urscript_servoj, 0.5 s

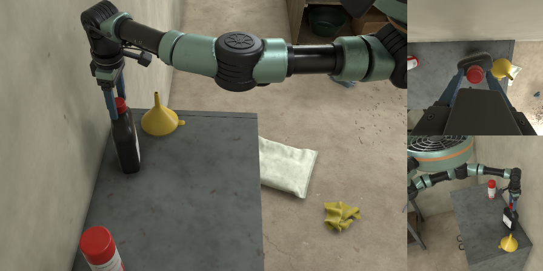R joints 30 92 97 48 84 85 154, 404 -468 216, 2 -2 -100, -78 -62 0, 54. Torso joints 746. Camera 703 183 910, -43 -48 -76, -74 67 0
servoj([0.5243, 1.6112, 1.6901, 0.8315, 1.4743, 1.4822, 2.6928])
rq_move(84)
set_torso([0.746])

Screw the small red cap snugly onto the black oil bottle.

servoj([0.4116, 1.7040, 1.8199, 1.3024, 1.7469, 1.3144, 1.6966])
